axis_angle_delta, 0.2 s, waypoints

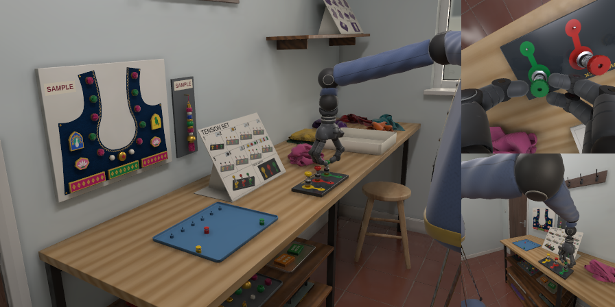R 729 -639 67, 0 0 -100, 43 90 0, 27, tips 0 -26 158, 15 24 160, -15 24 160. Camera 3 915 581, 61 -75 -26, -78 -62 -4

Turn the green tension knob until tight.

position: 0.2 -0.1 0.0; rotation: 0.00 0.00 1.00 23.0; thumb: 0.0 0.1 0.0; index: 0.0 -0.1 0.0; middle: 0.0 0.0 0.0
